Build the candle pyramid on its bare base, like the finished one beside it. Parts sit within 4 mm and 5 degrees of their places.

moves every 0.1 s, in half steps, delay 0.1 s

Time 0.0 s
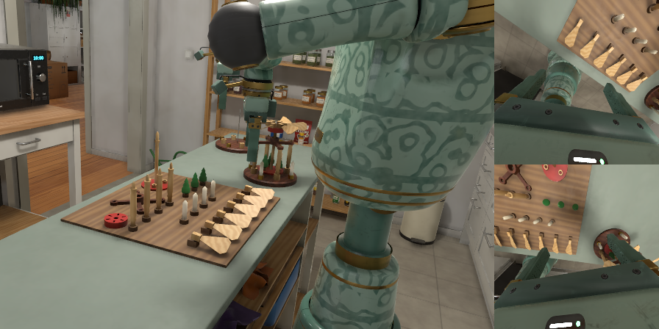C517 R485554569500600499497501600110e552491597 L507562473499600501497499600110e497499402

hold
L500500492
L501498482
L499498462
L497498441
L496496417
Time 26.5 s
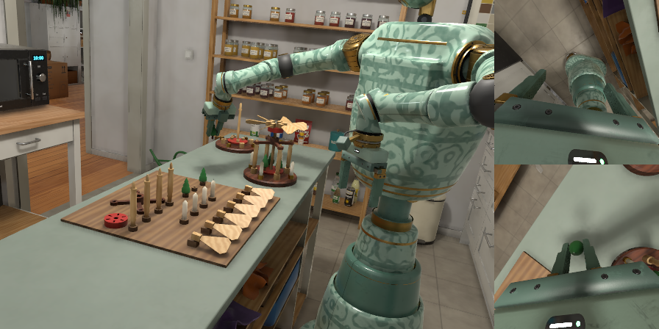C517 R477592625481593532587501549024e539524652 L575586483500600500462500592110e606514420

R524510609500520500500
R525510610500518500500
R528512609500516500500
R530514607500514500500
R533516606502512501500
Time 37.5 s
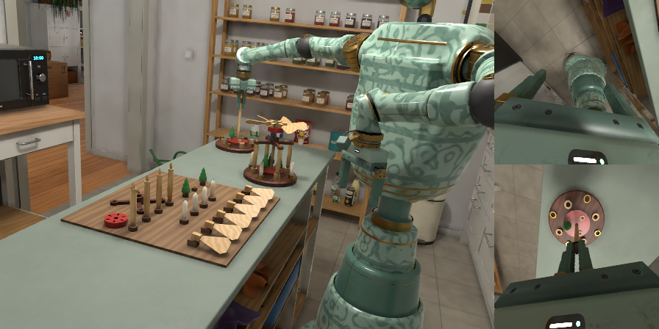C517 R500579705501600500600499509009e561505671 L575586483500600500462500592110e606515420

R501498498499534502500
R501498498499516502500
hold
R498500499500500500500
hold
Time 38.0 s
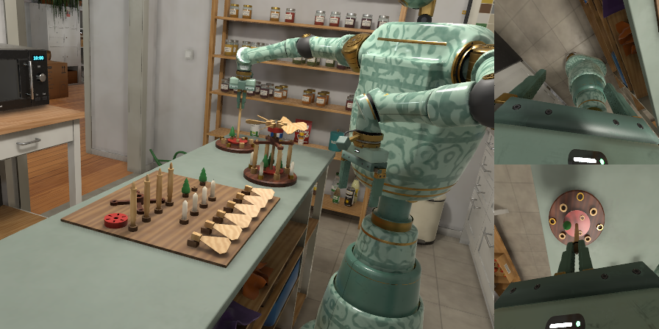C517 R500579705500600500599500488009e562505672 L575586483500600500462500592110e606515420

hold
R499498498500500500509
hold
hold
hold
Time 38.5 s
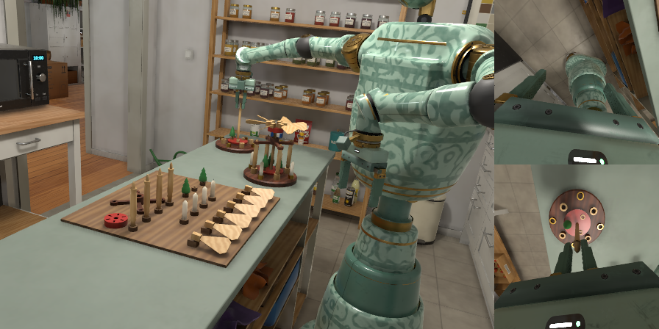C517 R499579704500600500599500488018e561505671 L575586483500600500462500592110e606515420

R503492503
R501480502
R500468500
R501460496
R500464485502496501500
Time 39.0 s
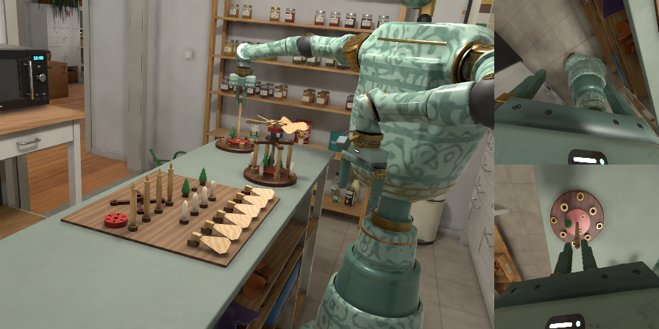C517 R500574705500600500599500488018e562504672 L575586483500600500462500592110e606515420

R496476465502490501500
R489490438504484499500
R486500414506478500500
R483506397508474500500
R482512392508472500500
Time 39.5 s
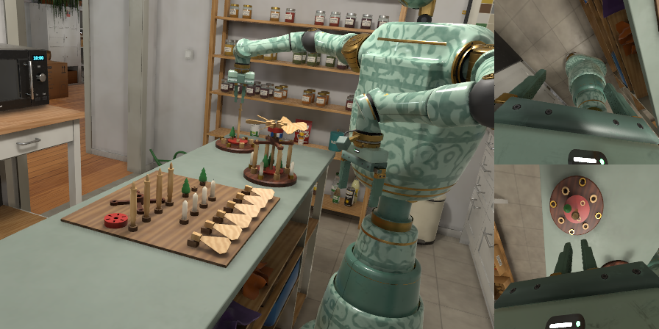C517 R497571690500600504600500501018e566499673 L575586483500600500462500592110e606515420

R481516390508472500500
R478516391508474500500
R478516391508474502504
R476518391508474502500
R476518391508474502500
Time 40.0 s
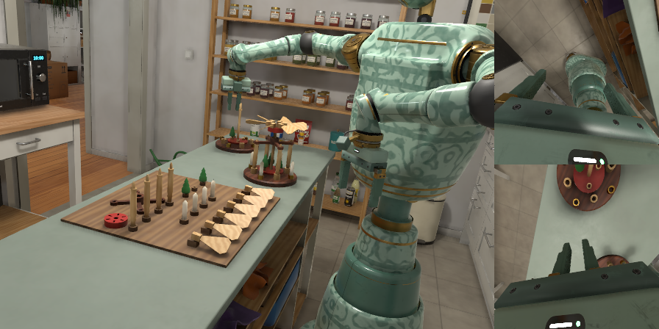C517 R492575662497599512597500525022e563501672 L575586483500600500462500592110e606515420

R476518393508474502500
R474518392507474504505
R474518392509474505500
R474516392509474505500e446546457
R475518390507474504500
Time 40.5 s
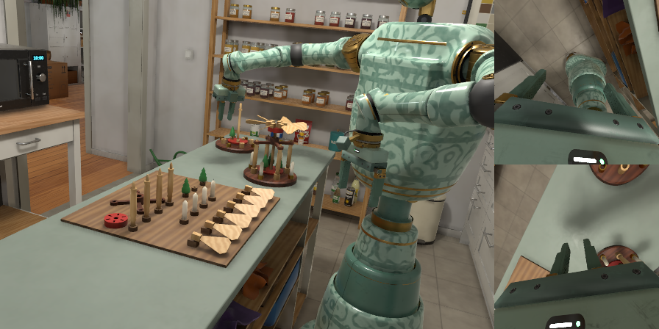C517 R485579634490598519588500547027e552513665 L575586483500600500462500592110e606515420

R475518390507474504505
R474520392507474504500
R474518392507474506500
R474520392507474506500
R475520390506474508504
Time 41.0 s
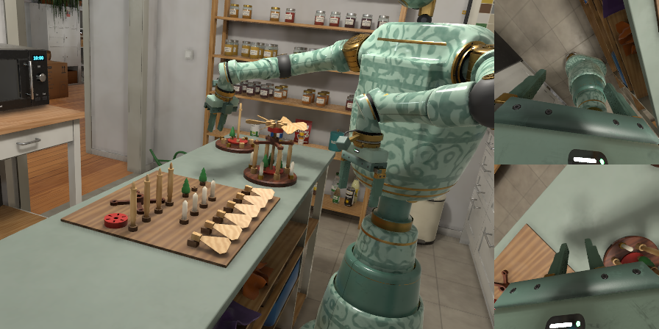C517 R478584605481596521575500566032e538525650 L575586483500600500462500592110e606515420

R475520390506474508500
R474522392506472508500
R474524392506472508500
R476524393504472507500
R476526391503472509500
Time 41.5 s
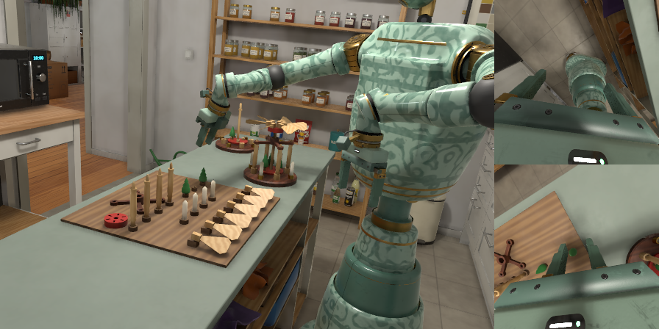C517 R471590577470593521557499582036e528534629 L575586483500600500462500592110e606515420

R476530393503470509500
R476532393505470510500
R476534399503472509500
R481534411502474509500
R485532433500480508500
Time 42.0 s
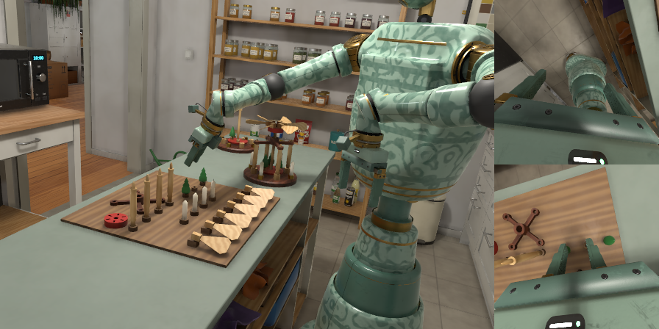C517 R465599549459590516534499594036e525540605 L575586483500600500462500592110e606515420

R491528460500488506500
R496520484
R499510498499498502500
hold
hold
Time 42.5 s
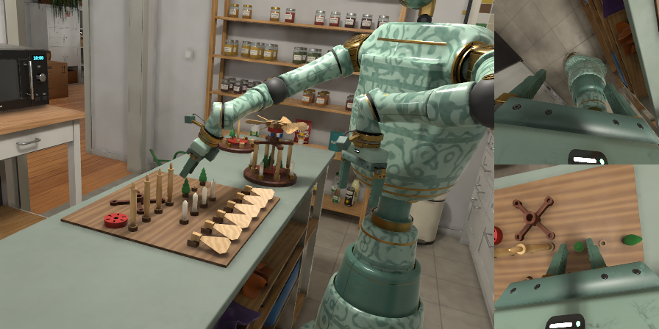C517 R464604542455588513527500596036e526542595 L575586483500600500462500592110e606515420

hold
hold
hold
R501498502
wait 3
R500508500e499496498
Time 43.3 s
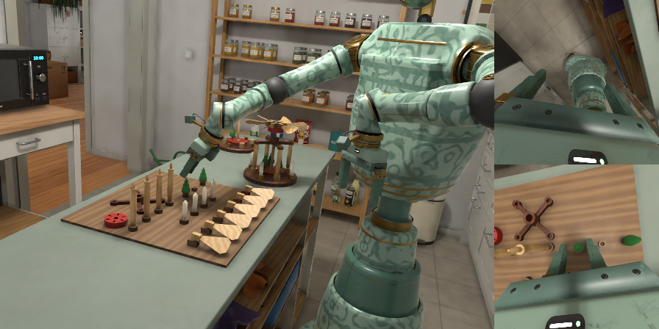C517 R464604542455588513527500596036e526542596 L575586483500600500462500592110e606515420

R502520501498500499500
R502532499
R504540499
R502542501
R502542501
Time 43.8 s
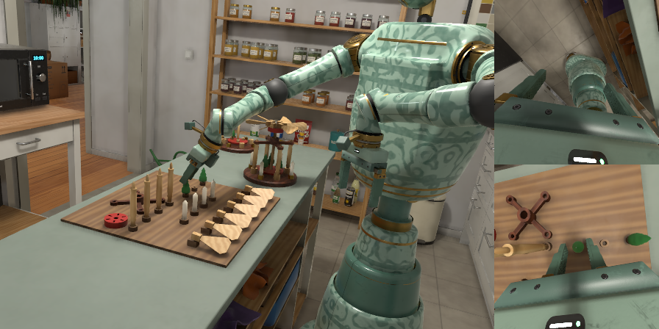C517 R464610542455588512527500596036e527543594 L575586483500600500462500592110e606515420

R502534501
R500524500
R501514498
hold
hold
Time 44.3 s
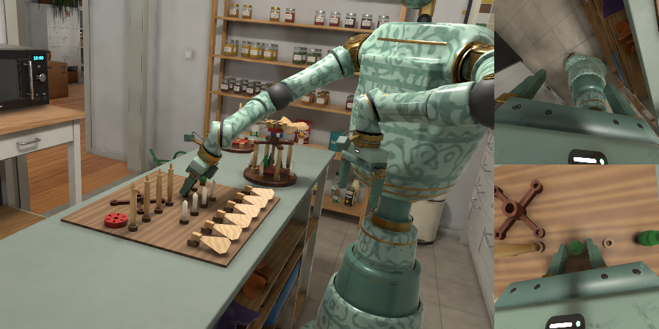C517 R464618542455588512527500596036e529546591 L575586483500600500462500592110e606515420

R499500502500500500486
hold
hold
hold
R502498501
R502490501
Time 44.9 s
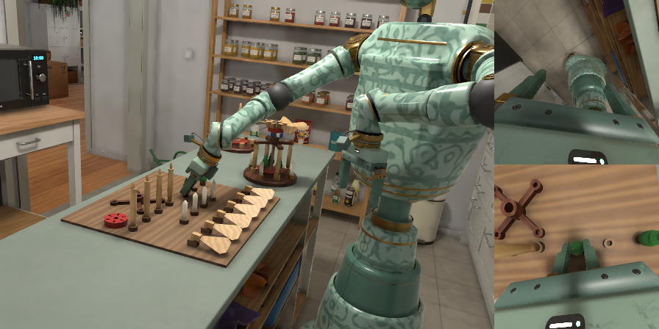C517 R464618542455588512527500596025e529546591 L575586483500600500462500592110e606515420

R502478501
R502462501
R502450501
R500436500e483474522
R500424500
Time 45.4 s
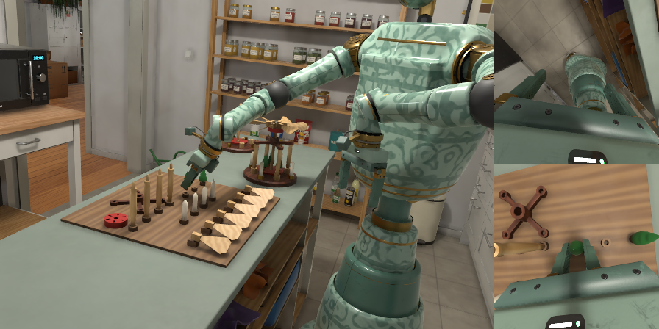C517 R464611542455588512527500596025e528544594 L575586483500600500462500592110e606515420

R500416500501500498500
R500414500
R500414500
R500416500
R500418500
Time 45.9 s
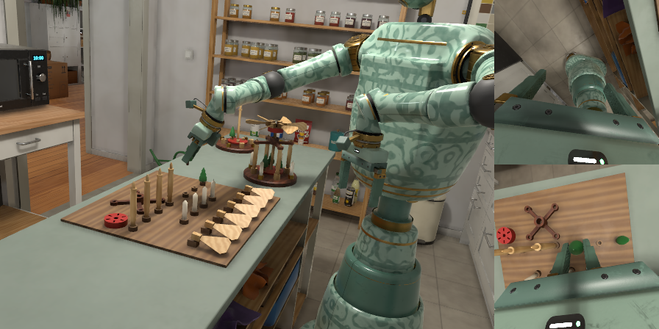C517 R464590542455589512526501596025e524537599 L575586483500600500462500592110e606515420

R502426501
R502444501
R500464500
R500484500
hold
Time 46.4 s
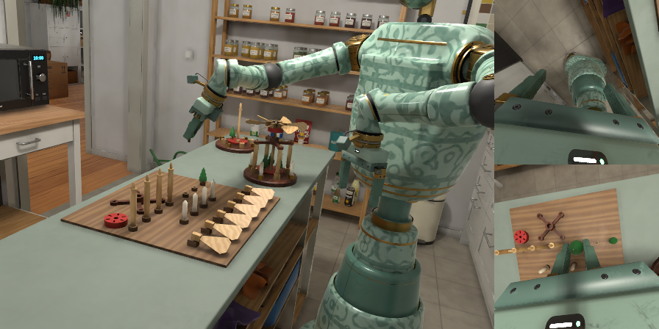C517 R464574542455589512526500596025e521531600 L575586483500600500462500592110e606515420

hold
B499499500
B495495500
B490489500
B484484500
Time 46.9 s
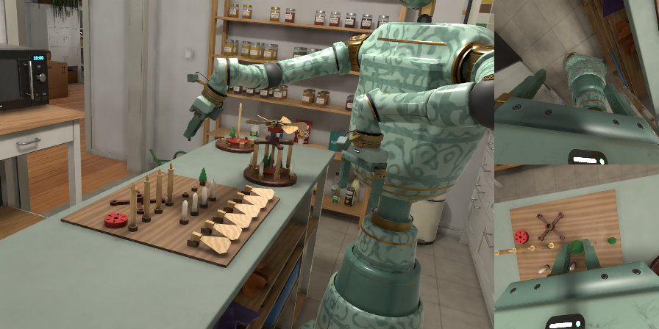C517 R465574543456589512527500596025e521531601 L575587484500600500462500592110e607515421

B479478500
B475474500
B471469500
R501498502 B467466500
B465464500
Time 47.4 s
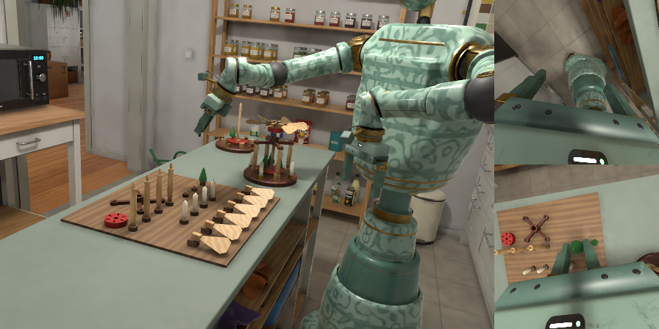C517 R471574560455589512527500596025e527531616 L582587501500600500462500592110e613515436

B463462500
B462461500
B462461500
B463461500
B465463500
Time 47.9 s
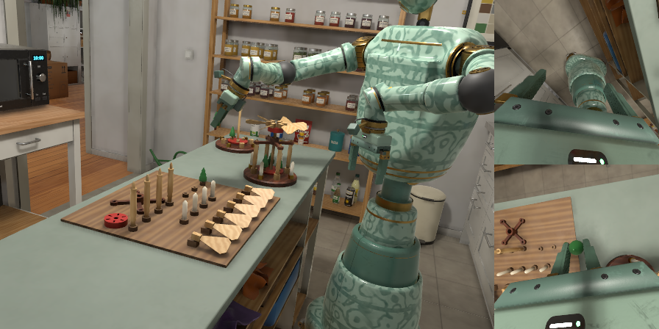C517 R481573586455589512527500596025e537531642 L592586527500600500462500592110e623515461

B468466500
B471469500
B474473500
B478478500
B483483499
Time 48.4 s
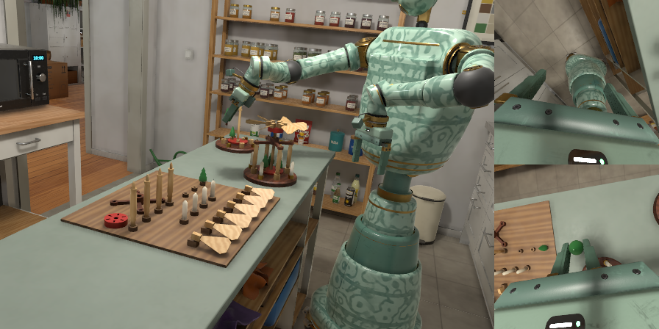C517 R489573607455589512526500596025e546531664 L600586548500600500462500592110e631515484

B489488500
R499500498 B495494500
hold
hold
hold
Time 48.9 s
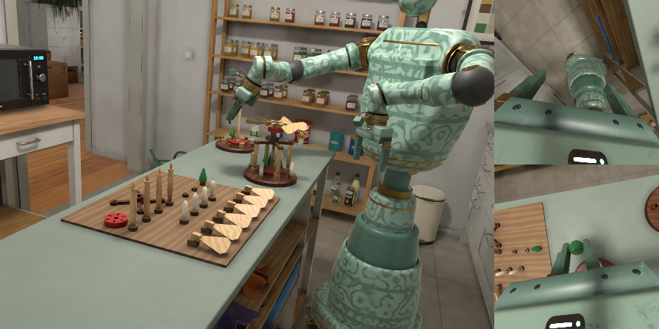C517 R491574613455589512527500596025e548531671 L602586554500600500462500592110e634515491

hold
hold
hold
hold
R503490509
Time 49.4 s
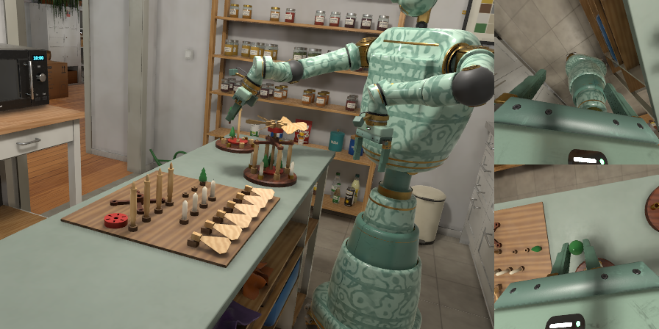C517 R491573613455589512527500596025e548531671 L602586554500600500462500592110e634515490

R506484523500498500500
R512484552500496500500
R520492579500494500500
R526500602500492500500
R527508611501490498500
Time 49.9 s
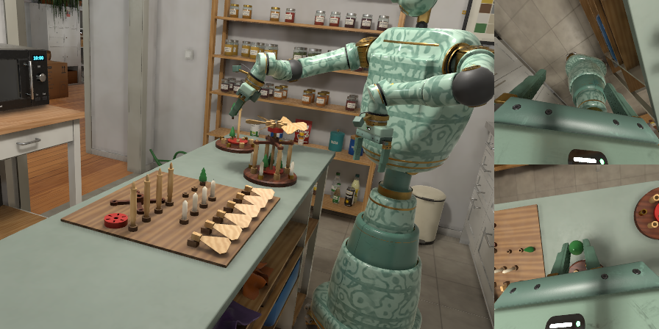C517 R494571625454588510523501597025e549530682 L602586553500600500462500592110e634515490

R531516612501490498500
R534520608501490498500
R539524608500488500500
R541528606500486500500
R539532606500486500500
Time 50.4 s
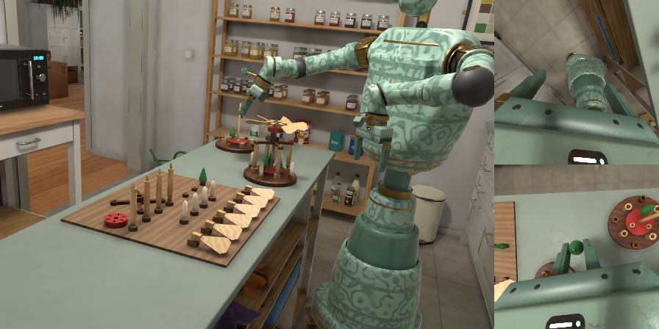C517 R503576653453588506513501599025e560529712 L602586554500600500462500592110e634515490

R538536603502488499500
R530540603502488499500
R521546602500488500500
R509550603500488500500
R499554602500490500500
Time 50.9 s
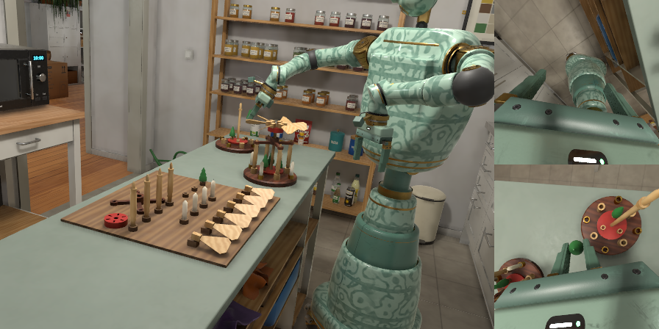C517 R510586680453588501502500600025e577519734 L602586554500600500462500592110e634515490

R487556598500490500500
R482558595500492500500
R480560586500492500500
R482558574499494502500
R488546548
